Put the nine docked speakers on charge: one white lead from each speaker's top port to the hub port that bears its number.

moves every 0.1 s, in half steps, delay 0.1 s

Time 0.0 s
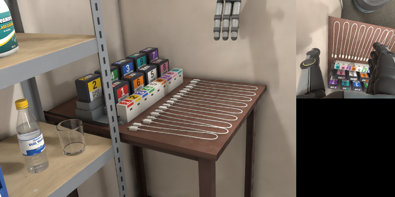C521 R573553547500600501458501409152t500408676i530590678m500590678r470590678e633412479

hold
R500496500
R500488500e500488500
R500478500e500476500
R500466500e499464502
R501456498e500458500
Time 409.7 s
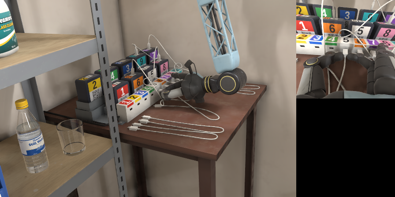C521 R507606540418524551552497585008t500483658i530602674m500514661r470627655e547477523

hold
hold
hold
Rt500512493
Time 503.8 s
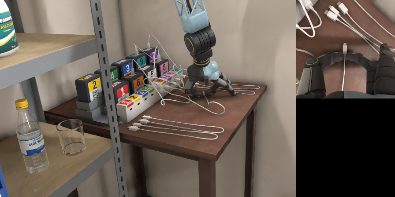C521 R546615545511589544599487503004t500483658i530608670m500510661r470610668e519442496

hold
Ri500505496r500507495
Ri500505496r500512491
Ri500505496r500512491
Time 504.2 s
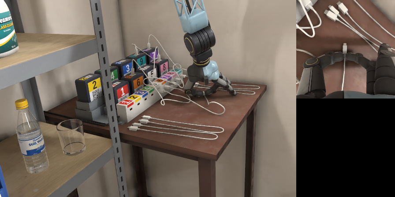C521 R546615545511589544599486503004t500483657i530607671m500511661r470614666e519442495

Ri500505496r500512490
Rr500509493
Ri500505496
hold
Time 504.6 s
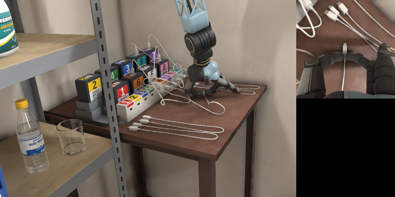C521 R546615545510589544599487504004t500483658i530606671m500511661r470627655e520442496

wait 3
Ri500505496r500499501
hold
hold
Ri500505497
hold
hold
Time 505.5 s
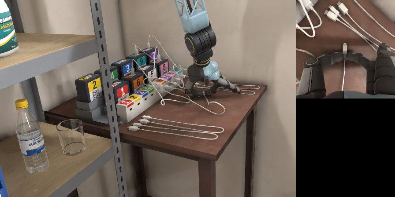C521 R546615545510589544599487504004t500483658i530607671m500511661r470626655e520442496

Ri500505496
hold
hold
R500494500
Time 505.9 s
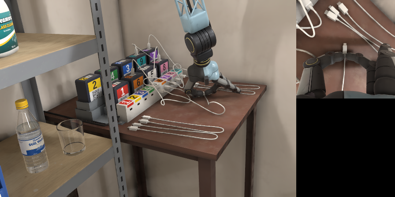C521 R546615545510589544599487504004t500483658i530607671m500511661r470626656e520442496

R501482498
R499462497
R498448495
R498438495493490496500
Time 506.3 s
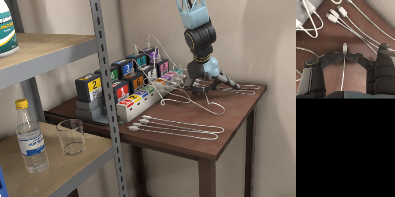C521 R546609544510589544599487504004t500483658i530607671m500510661r470626656e520435495

R496436496486478493500
R496434500482470491500
R492436498480468490500
R482442496479468489500
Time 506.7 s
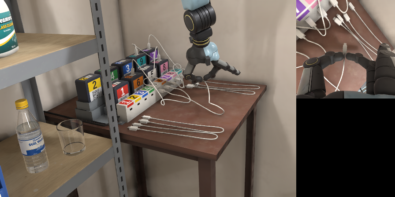C521 R545596543508593536596483523004t500483658i530607671m500510661r470626656e526420496

R468450497479468489500
R454468497480468490500
R443486498480468490500
R437500496479468489500
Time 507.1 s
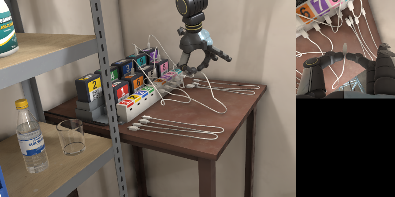C521 R537589542508597525587481546004t500483658i530607671m500510661r470626656e528411494

R438502498480470490500
R461502498487480494500
hold
hold
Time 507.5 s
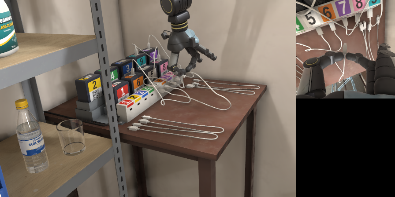C521 R529589542510598517578482560004t500483658i530607671m500510661r470626656e527412493

hold
hold
hold
R500500500i500505496
hold
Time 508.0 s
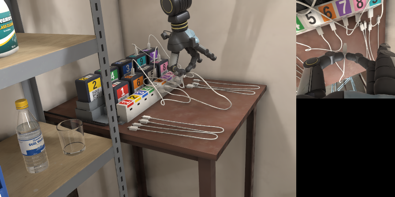C521 R529589542510598517578482560004t500483658i530605672m500510661r470626656e527412493

hold
Ri500505496
hold
hold
Ri500505497
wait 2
Ri500505496
Ri500505496
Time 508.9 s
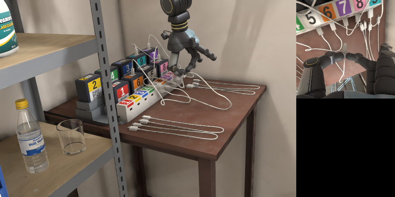C521 R529589542510598517578482560004t500483658i530609670m500510661r470626656e527412493

Ri500505496
Ri500505496
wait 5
R485504499495492497500
R470506498489484495500
R457512501487476491500
